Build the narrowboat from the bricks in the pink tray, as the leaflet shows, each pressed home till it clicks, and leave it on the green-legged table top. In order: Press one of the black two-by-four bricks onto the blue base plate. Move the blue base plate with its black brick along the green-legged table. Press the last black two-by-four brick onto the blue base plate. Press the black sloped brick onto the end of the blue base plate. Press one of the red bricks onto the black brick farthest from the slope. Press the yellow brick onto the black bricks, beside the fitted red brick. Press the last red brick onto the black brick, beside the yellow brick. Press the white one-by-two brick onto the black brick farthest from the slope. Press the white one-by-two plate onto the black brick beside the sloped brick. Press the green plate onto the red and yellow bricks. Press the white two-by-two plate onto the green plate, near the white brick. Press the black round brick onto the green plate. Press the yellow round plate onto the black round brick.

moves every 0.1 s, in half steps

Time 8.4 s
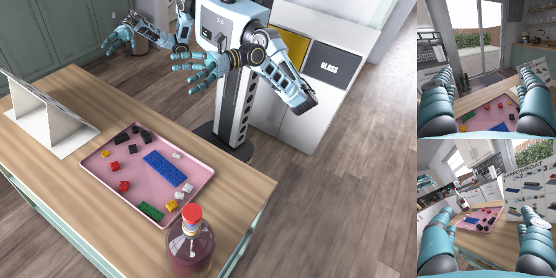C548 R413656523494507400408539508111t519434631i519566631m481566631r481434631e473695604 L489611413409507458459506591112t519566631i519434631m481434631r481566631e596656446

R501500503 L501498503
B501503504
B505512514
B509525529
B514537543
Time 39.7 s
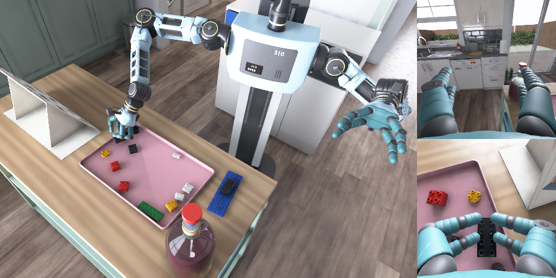C548 R419707437451580465441500581011t519486607i519513607m481518609r481482609e446630526 L598611355440507420420506560112t519566631i519434631m481434631r481566631e677656435

R586450444500488500500
R607462428500486500500
R616474421500484500500
R619482417500484500500
R621486418500484500500e494544411
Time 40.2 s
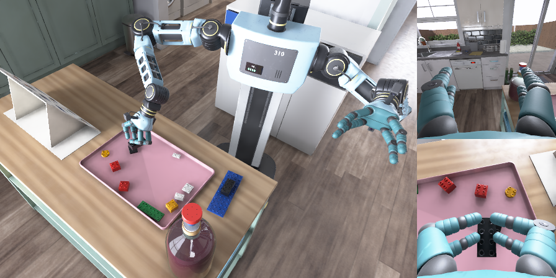C548 R440701422455580460434500575010t519486607i519513607m481518609r481482609e444636517 L598611355440507420420506560112t519566631i519434631m481434631r481566631e677656435

R621490418498484499500e501546403
R621492418498484499500
R621494418500484500500
R621496418500484500500
R621496418500482500500
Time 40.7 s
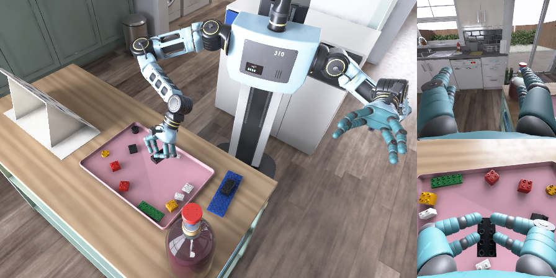C548 R464700405459580456426499567010t519486607i519513607m481518609r481482609e446645496 L598611355440507420420506560112t519566631i519434631m481434631r481566631e677656435

R621498418498482499500
R620498420498484499500
R620500420498484499500
R620500420498484499500
R622500421500482500500e571514398
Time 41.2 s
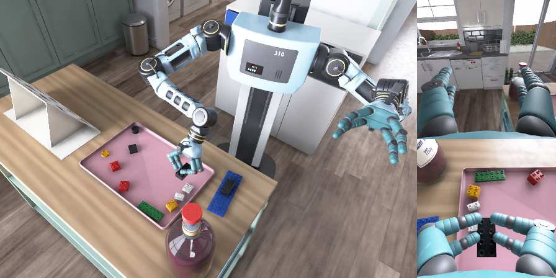C548 R489700388465580451419500558010t519486607i519513607m481518609r481482609e456653474 L598611355440507420420506560112t519566631i519434631m481434631r481566631e677656435

R622502421500482500500
R620504420498484499500
R618508421498484499500
R614512424498484499500
R597520437498486499500
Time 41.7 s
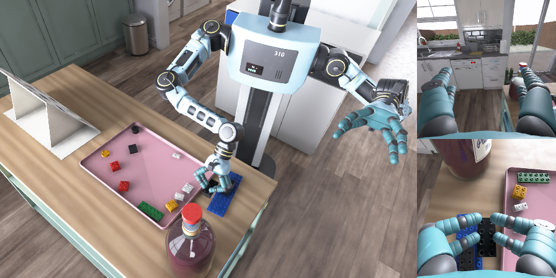C548 R513701371470580448413499549010t519486607i519513607m481518609r481482609e473655455 L598611355440507420420506560112t519566631i519434631m481434631r481566631e677656435

R575524452498488499500
R544520471
hold
hold
hold
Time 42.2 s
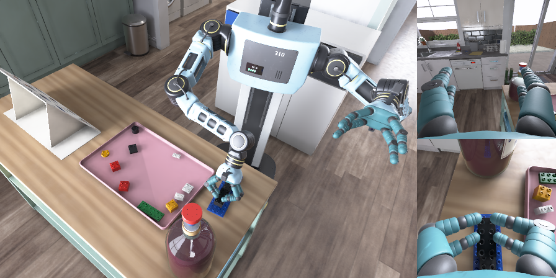C548 R521704366472580446411499545010t519486607i519513607m481518609r481482609e482655450 L598611355440507420420506560112t519566631i519434631m481434631r481566631e677656435

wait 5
R497500503
hold
R497500503
hold
hold
R497504503503500497500
R495512502504500495500
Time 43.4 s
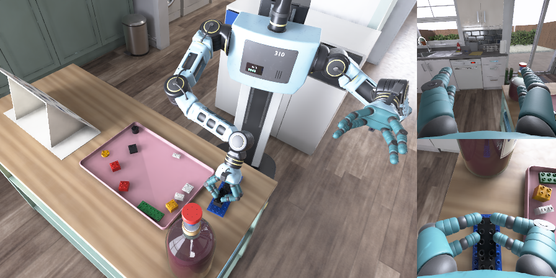C548 R521705366473580447411500545010t519486607i519513607m481518609r481482609e482656450 L598611355440507420420506560112t519566631i519434631m481434631r481566631e677656435

R495520502
R497524501
R501522503
R502518505
R502514507
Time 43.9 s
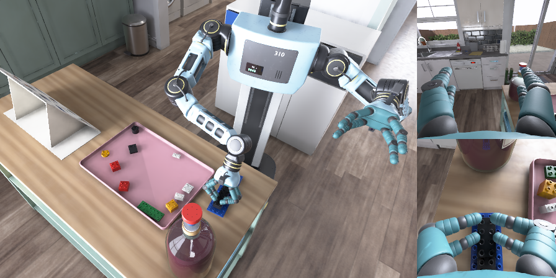C548 R520709366474581448411501545010t519486607i519513607m481518609r481482609e482657451 L598611355440507420420506560112t519566631i519434631m481434631r481566631e677656435

R502510507
R502508505
hold
hold
R499500504
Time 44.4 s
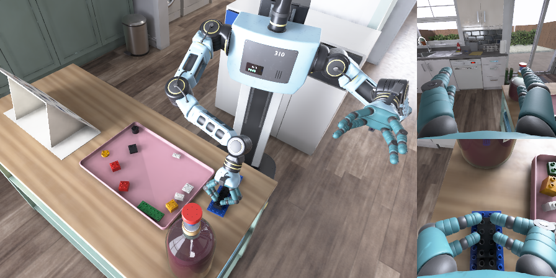C548 R521711367474581448411501545010t519486607i519513607m481518609r481482609e483658451 L598611355440507420420506560112t519566631i519434631m481434631r481566631e677656435

R494500504
R494500506
hold
R497502503
R500506500
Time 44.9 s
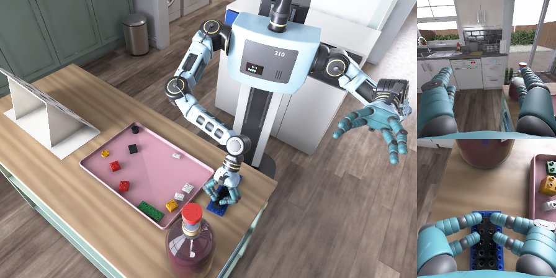C548 R520711367474581448411501545010t519486607i519513607m481518609r481482609e482658452 L599611355440507420420506560112t519566631i519434631m481434631r481566631e677656435

R502510501
R502516501
R500522500
R500526500
R500530500
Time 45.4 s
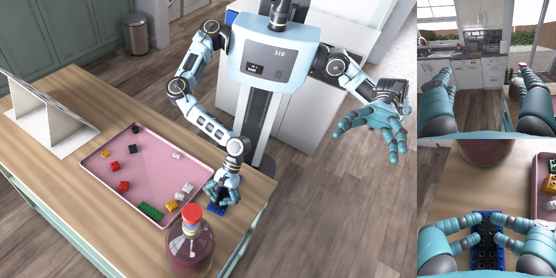C548 R520712367474581448411501545010t519486607i519513607m481519607r481482608e483658451 L599611355440507420420506560112t519566631i519434631m481434631r481566631e677656435

hold
R499522502500500500500
R499514502
R501504503
R501498503
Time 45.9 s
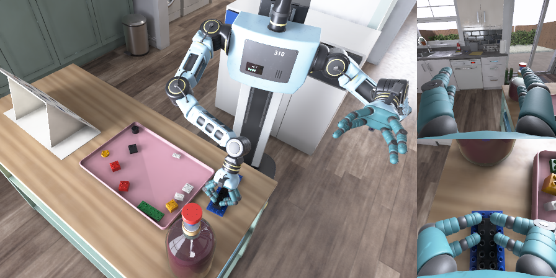C548 R521713367475582449411501545010t519486607i519513607m481519607r481483607e483658451 L598611355440507420420506560112t519566631i519434631m481434631r481566631e677656435

R501496503
R499496502
hold
hold
hold
R499498502
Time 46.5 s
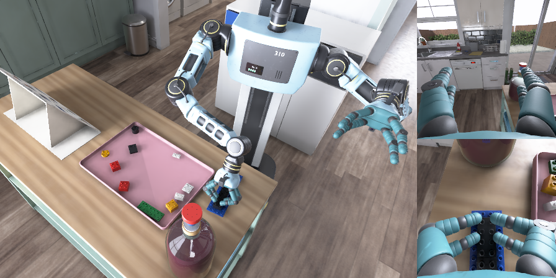C548 R521712367474582448411501545010t519486607i519513607m481518609r481482609e483658451 L599611355440507420420506560112t519566631i519434631m481434631r481566631e677656435

R499496502t500498501i500503501m500498499r500502499
R499494502t500493502i500508502m500502500r500498500
R499490502t500491501i500511502m500506500r500494500
R499486502t500492501
R499480502
R499472502
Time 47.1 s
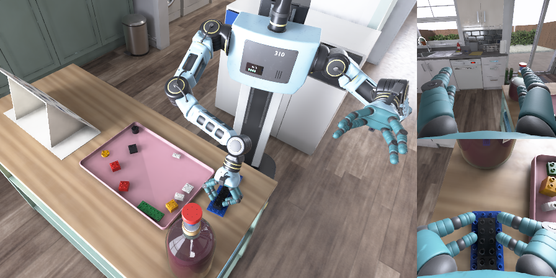C548 R521710367474581448411501545030t519477609i519523609m481523609r481477609e482657451 L598611355440507420420506560112t519566631i519434631m481434631r481566631e677656435

R494462504500502500500
R477460515500514500500
R455464531500530500500
R427474550503550499500
R404484565503564499500e462488518
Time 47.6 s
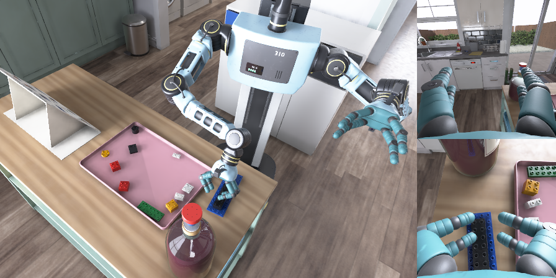C548 R515703371468582452417501556031t519476609i519524609m481524609r481476609e479655452 L599611355440507420420506560112t519566631i519434631m481434631r481566631e677656435

R389490577503576499500e455476520
R384494581503580499500e451460518
R380496584503584499500e452460521
R381498587503584499500e453464524
R383498588503586499500e456472529
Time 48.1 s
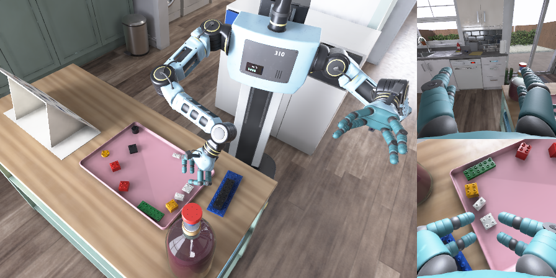C548 R492702387450583475458501591031t519476609i519524609m481524609r481476609e469649457 L598611355440507420420506560112t519566631i519434631m481434631r481566631e677656435

R385498588503586499500e455480535
R385498588503586497500e457478536
R387500589503584497500e458484540
R390500588501584496500e457478544
R392502588501584498500e460480545
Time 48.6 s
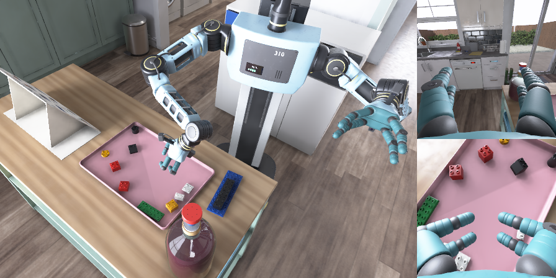C548 R470702405447584507515501599031t519476609i519524609m481524609r481476609e459645465 L598611355440507420420506560112t519566631i519434631m481434631r481566631e677656435

R392500587501584498500e461480550
R394502587501584498500
R397502586501584498500
R399504585501584498500
R402506582499582497500
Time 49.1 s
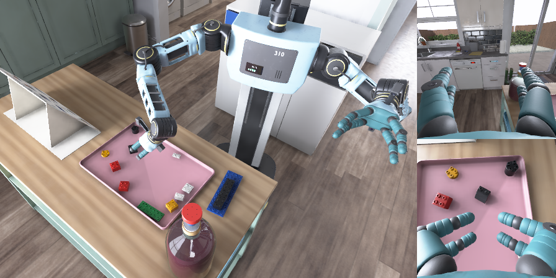C548 R449703422461585535567500574031t519476609i519524609m481524609r481476609e452643476 L598611355440507420420506560112t519566631i519434631m481434631r481566631e677656435

R408510577498578499500
R423516566498566499500
R439520550500552500500
R463516531500532500500
R481510517
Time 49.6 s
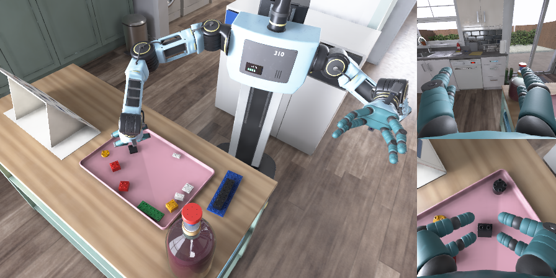C548 R434706435481586548592499538031t519476609i519524609m481524609r481476609e449643483 L598611355440507420420506560112t519566631i519434631m481434631r481566631e677656435

hold
hold
hold
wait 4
R504498501
hold
